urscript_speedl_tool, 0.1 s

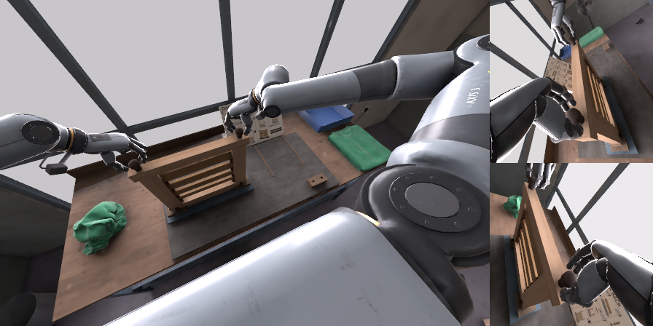R -22 429 451, -1 100 0, -91 0 40, 38, tips 16 19 123, 26 74 125, 6 74 125, -13 40 66. L -358 429 300, 0 100 0, -72 0 -70, 38, tips 17 -19 124, 26 -74 125, 6 -74 124, -13 -40 67. Base. Head -24 55. Camera 871, 0 82 57, 100 0 0

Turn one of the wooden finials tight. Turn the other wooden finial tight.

speedl(in_tool([0.000, 0.000, 0.000, 0.00, 0.00, 0.00]), a=5) # right
rq_move(153) # right
set_thumb([0.000, 0.000, 0.000]) # right
set_index([0.000, 0.000, 0.000]) # right
set_middle([0.000, 0.000, 0.000]) # right
set_ring([0.000, 0.000, 0.000]) # right
speedl(in_tool([0.000, 0.000, 0.000, -0.01, -0.02, -0.03]), a=5) # left
rq_move(154) # left
set_thumb([0.000, 0.000, 0.000]) # left
set_index([0.000, 0.000, 0.000]) # left
set_middle([0.000, 0.000, 0.000]) # left
set_ring([0.000, 0.000, 0.000]) # left
set_base([0.000, 0.000, 0.00])
set_head([0.00, 0.00])
